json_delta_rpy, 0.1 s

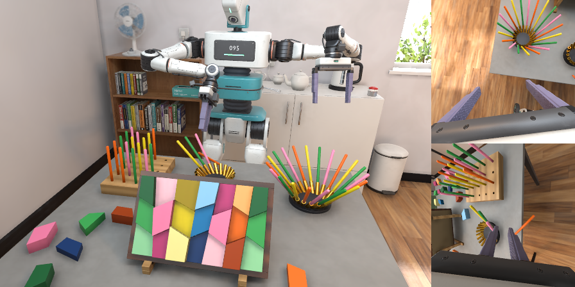R 474 -66 151, 54 -2 -84, -84 10 -54, 28. L 387 451 291, 24 9 -97, 34 -94 0, 128. Base. Camera 1652 271 598, -90 -21 -39, -24 97 1

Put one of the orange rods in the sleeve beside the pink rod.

{"right": {"position": {"x": -7.0, "y": -5.0, "z": -5.6}, "rotation": {"roll": 3.4, "pitch": 1.5, "yaw": -1.7}}}
